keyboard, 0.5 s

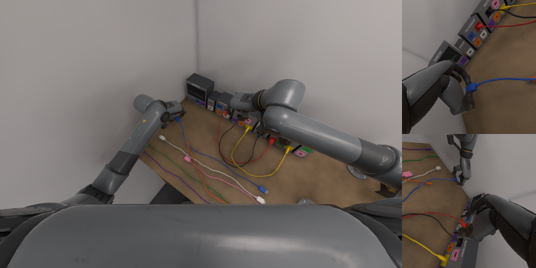R 148 423 359, 15 95 28, -82 -4 57, 14, tips 25 24 124, 26 75 125, 6 35 76, -12 33 68. L -125 553 444, -5 98 17, -73 8 -68, 6, tips 17 -30 107, 25 -59 109, 6 -45 64, -13 -42 57. Base. Head 0 58. Camera 1439, 0 85 53, 100 0 0

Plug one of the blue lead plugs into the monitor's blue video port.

R> a76 f45 s17 i18 e1 l14 x1 L> d80 r15 s4 e30 x6
